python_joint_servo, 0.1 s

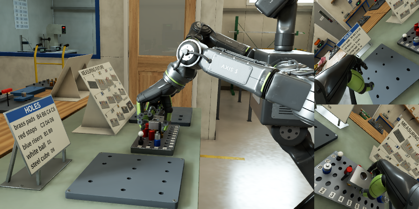R joints 117 13 -120 111 66 -64 108, 467 3 65, 0 2 -100, 100 -1 0, 34, tips 13 13 124, 14 79 125, 7 45 63, -10 43 56, -22 42 51. L joints 83 89 -66 117 85 -70 20, 423 385 156, 0 0 -100, -99 17 0, 28, tips 15 -17 124, 15 -77 125, 6 -43 75, -10 -40 66, -22 -39 60. Torso joints 409. Base. Camera 296 1172 399, 14 -96 -22, -99 -15 2
right.servo_j([2.036, 0.222, -2.099, 1.941, 1.157, -1.115, 1.888])
right.gripper.move(0.034)
right.move_thumb(0.013, 0.013, 0.124)
right.move_index(0.014, 0.079, 0.125)
right.move_middle(0.007, 0.045, 0.063)
right.move_ring(-0.010, 0.043, 0.056)
right.move_little(-0.022, 0.042, 0.051)
left.servo_j([1.451, 1.555, -1.158, 2.048, 1.489, -1.220, 0.347])
left.gripper.move(0.028)
left.move_thumb(0.015, -0.017, 0.124)
left.move_index(0.015, -0.077, 0.125)
left.move_middle(0.006, -0.043, 0.075)
left.move_ring(-0.010, -0.040, 0.066)
left.move_little(-0.022, -0.039, 0.060)
torso.move(0.409)
base.move(0.000, 0.000, 0.000)

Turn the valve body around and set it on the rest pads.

right.servo_j([2.029, 0.219, -2.102, 1.940, 1.148, -1.116, 1.893])
right.gripper.move(0.019)
right.move_thumb(0.016, 0.050, 0.115)
right.move_index(0.020, 0.043, 0.114)
right.move_little(-0.021, 0.041, 0.051)
left.move_index(0.016, -0.078, 0.125)
left.move_little(-0.021, -0.039, 0.060)
